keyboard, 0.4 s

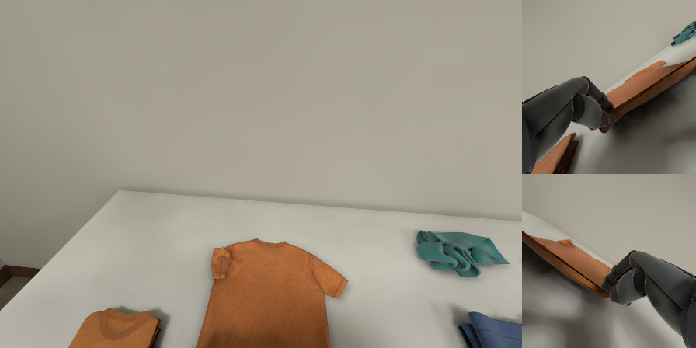R 141 618 187, -17 81 56, -3 -57 82, 0, tips 14 49 119, 24 53 124, 6 59 126, -13 50 121. L -123 618 216, 24 83 51, -22 56 -80, 0, tips 16 -40 124, 24 -53 125, 6 -51 125, -13 -48 121. Base. Head -4 33. Camera 1473, 0 54 84, 100 0 0

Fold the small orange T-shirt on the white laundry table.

R> a1 f4 s5 L> a1 f4 s5
